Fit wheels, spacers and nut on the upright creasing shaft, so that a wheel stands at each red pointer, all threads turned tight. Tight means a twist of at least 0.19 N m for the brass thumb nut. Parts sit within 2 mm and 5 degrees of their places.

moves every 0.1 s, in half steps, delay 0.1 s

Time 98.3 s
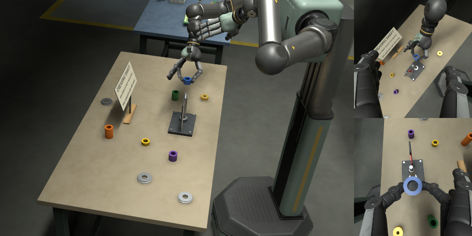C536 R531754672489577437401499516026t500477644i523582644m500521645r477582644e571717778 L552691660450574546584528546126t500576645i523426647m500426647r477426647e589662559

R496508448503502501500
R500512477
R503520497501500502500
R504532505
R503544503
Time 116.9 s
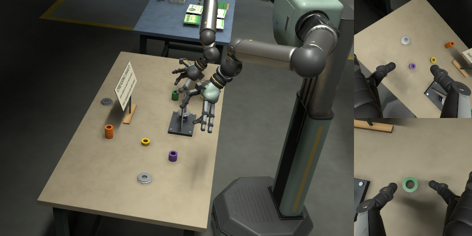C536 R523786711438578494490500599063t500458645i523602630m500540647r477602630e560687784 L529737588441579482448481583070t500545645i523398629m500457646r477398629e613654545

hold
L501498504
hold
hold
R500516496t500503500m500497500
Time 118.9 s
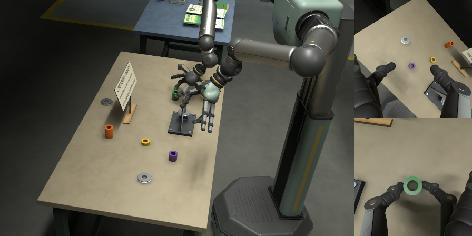C536 R522793709438579494490500600029t500474645i523601630m500522646r477601630e559690780 L529737589442579482448481583070t500545645i523398629m500457646r477398629e612654545

R502458499500498500500t500532485i500494505m500457474r500494505
R504434494500488500500t500532484i500494505m500457474r500494505
R508412486500478500500t500532485i500494505r500494505
R515406471500468500500i500493505r500493505
R520408456500460500500i500493504r500493504
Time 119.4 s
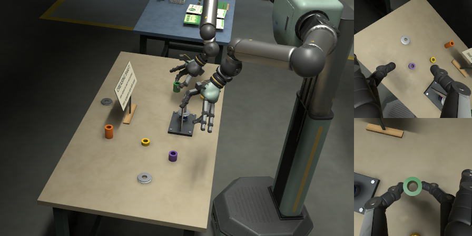C536 R524775706440578484475500597027t500476644i523592638m500521646r477592638e560680786 L529737589441579482448481583070t500545645i523398629m500457646r477398629e613654545

R525414442499454498500
R529422434499452498500i500495503r500495503
R531430427500452500500i500493504r500493504
R533436422500454500500
R535446421499460498500
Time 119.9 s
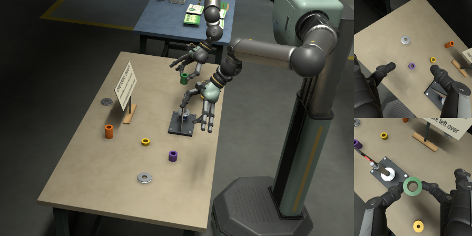C536 R533753685454579459433499574027t500476644i523581644m500521646r477581644e559668786 L529737589442579482448481583070t500545645i523398629m500457646r477398629e612654545

R533458426499466498500
R524480444498478501500
R515500467498488501500e487500477
R508506486500494500500
hold
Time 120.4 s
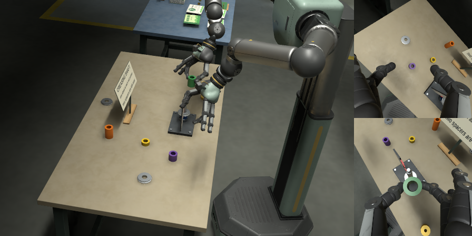C536 R537750674461579453422499563027t500476644i523581644m500521646r477581644e555665778 L529737588441579482448481583070t500545645i523398629m500457646r477398629e612653545

hold
hold
R488498473
R471500445501500502500
R471500445
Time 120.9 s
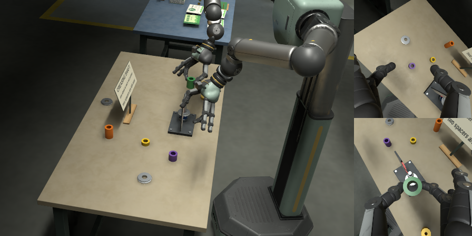C536 R534751668461579453422499563027t500476644i523581644m500521646r477581644e552665772 L529737589441579481448481583070t500545645i523398629m500457646r477398629e612653545

R481500460501502502500
R493508481
R502518499
R502528506500500500500
R502536506
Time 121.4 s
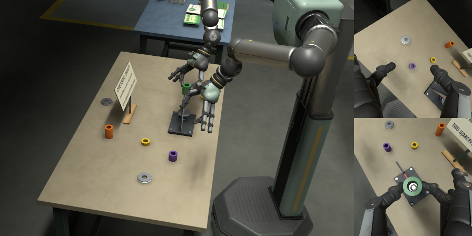C536 R532755662460579453423498564027t500476644i523581644m500521646r477581644e550668766 L529737589441579482448481583070t500545645i523398629m500457646r477398629e612653545

R501550504
R501560502
R503564503
R503562503
R503552503
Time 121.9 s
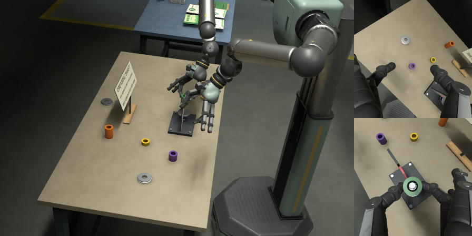C536 R531771662460579454423499564027t500476644i523581644m500521646r477581644e550679765 L529737588442579482448481583070t500545645i523398629m500457646r477398629e612653545

R503538503
R503526503
R503518503501500502500
R503508503
hold
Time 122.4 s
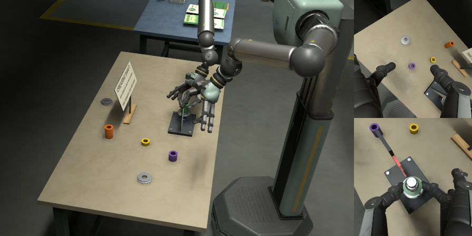C536 R531778662459579454423498564027t500476644i523581644m500521646r477581644e551684764 L529737588442579482448481583070t500545645i523398629m500457646r477398629e612653545

hold
Rt500517494m500476490
R501498504t500500499m500499500
Rt500499500m500500501
R504494505m500499500
R511480513t500499500m500500499
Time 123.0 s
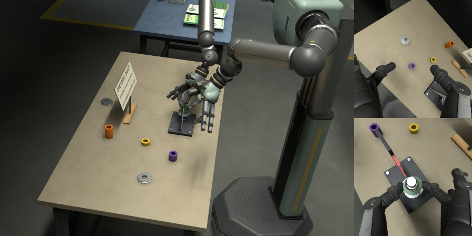C536 R531778663460579454423498564031t500474644i523581644m500523647r477581644e551683764 L529737588442579482448481583070t500545645i523398629m500457646r477398629e612653545

R519464523m500500499e501472521
R525444540500504500500t500495500i500501499m500504499r500501499
R526430559503510501500t500492500i500511493m500509500r500511493
R516428577503516501500t500489501i500514492m500512501r500514492
R501434589503522501500t500488501i500515490m500513501r500515490
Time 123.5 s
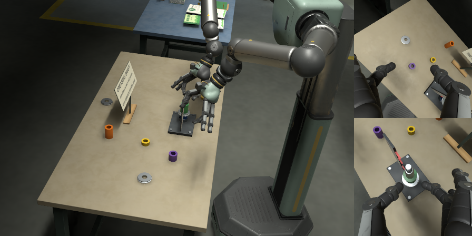C536 R537765673457579456426497567042t500469644i523586641m500528646r477586641e554673775 L529737589441579482448481583070t500545645i523398629m500457646r477398629e612654545

R488446596503524503500t500491500i500512491r500512491
R481452599505526502500i500505496m500506500r500505496e531458557
R475458601505528502500i500508493r500508493e532458552
R473462600505528502500t500499500i500504497r500504497
R471464600507530502500i500504497r500504497
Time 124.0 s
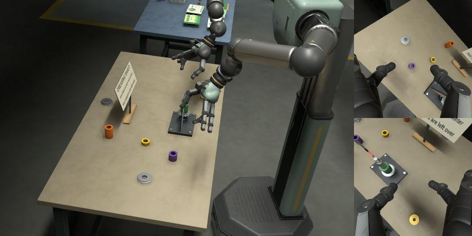C536 R532752699446579470444493583063t500459645i523600632m500540647r477600632e563662792 L529737589442579482448481583070t500545645i523398629m500457646r477398629e612654545

R469466601508530504500
R464468600508530504500
R464470600505528502500e538480539
R464470600505528502500i500502498r500502498
R463470601507526502500
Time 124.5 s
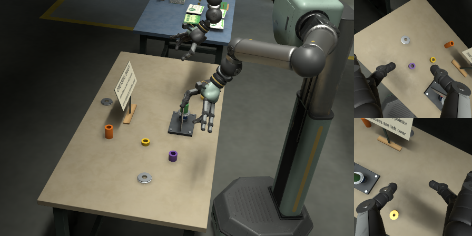C536 R522743727439579490468487594064t500458645i523601631m500540647r477601631e575657804 L529737589441579482448481583070t500545645i523398629m500457646r477398629e612654545

R464474599506522500500
R465476592504520500500
R474480574503516501500
R481484547503510501500
R490492525
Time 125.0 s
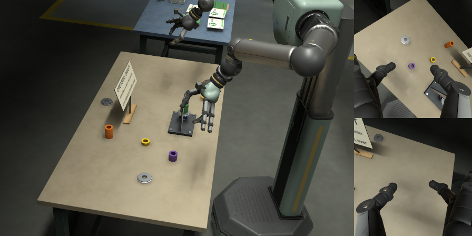C536 R513737750438579504486484598064t500458645i523601631m500540647r477601631e585658813 L529737589442579482448481583070t500545645i523398629m500457646r477398629e612654545

hold
hold
hold
hold
hold
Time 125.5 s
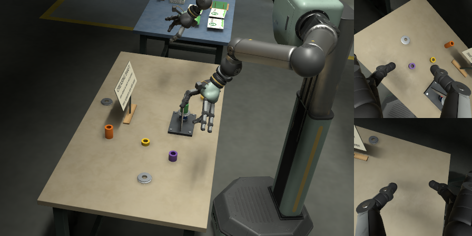C536 R512736752438578506487483598064t500458645i523601631m500540647r477601631e586658813 L529737589442579482448481583070t500545645i523398629m500457646r477398629e612654545

B503499502
B510496508
B521492517
B533488526
B542485532
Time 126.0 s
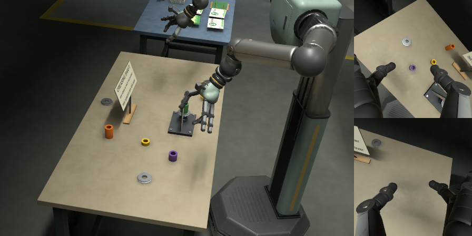C536 R501736747438578503483483597064t500458645i523601631m500540647r477601631e571658811 L527737585442579479444480581070t500545645i523398629m500457646r477398629e610654545

B548483537
B550483539
B551482541
B548483539
B544484535
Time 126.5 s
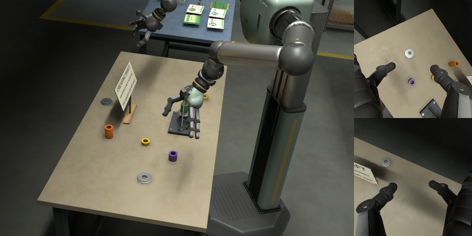C536 R464737729439579494468483593064t500458645i523601631m500540647r477601631e526658803 L513737572446579471433481571070t500545645i523398629m500457646r477398629e603654545

B536487529
B527490522
B516494513
hold
hold
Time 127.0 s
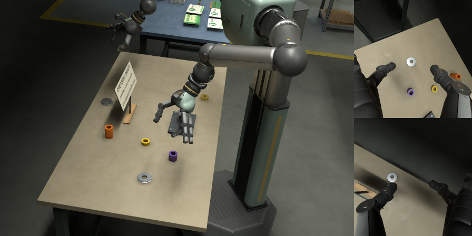C536 R448737719439579489462483591064t500458645i523601631m500540647r477601631e505658797 L508737565449579467428481567070t500545645i523398629m500457646r477398629e600654545

R509494501
hold
hold
hold
hold
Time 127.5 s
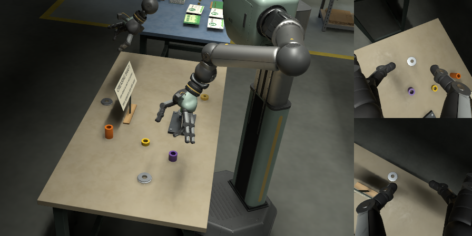C536 R449737719439579489462483591064t500458645i523601631m500540647r477601631e505658797 L508737565448579467428481567070t500545645i523398629m500457646r477398629e600654545

hold
hold
hold
L494518500509490501500t500498500m500502500
L482540498522476501500t500495500i500501501m500507500r500501501
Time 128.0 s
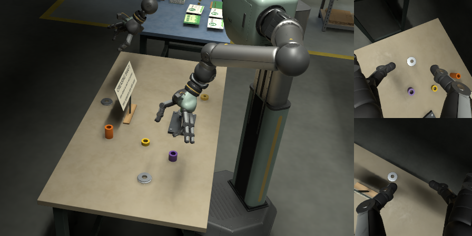C536 R449736719439578489462483591064t500458645i523601631m500540647r477601631e505658797 L508738566449580468426479564069t500545645i523398629m500457646r477398629e599654545

L471562498535456498500t500499500i500500499m500502500r500500499
L467576497546438498500t500499500i500500499r500500499
L468578499548428497500i500499499r500499499
L471574498547424494500
L476572498544420492500e434530522
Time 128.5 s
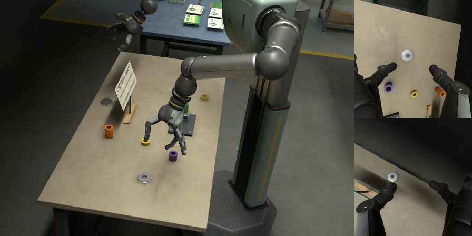C536 R449737719439579489462483591064t500458645i523601631m500540647r477601631e505658797 L499759565467592478406467503065t500542645i523397628m500460646r477397628e583661548

L478572498539418490500
L477574496536416487500
L477576496531416485500
L480582497525418482500
L486584497521424482500
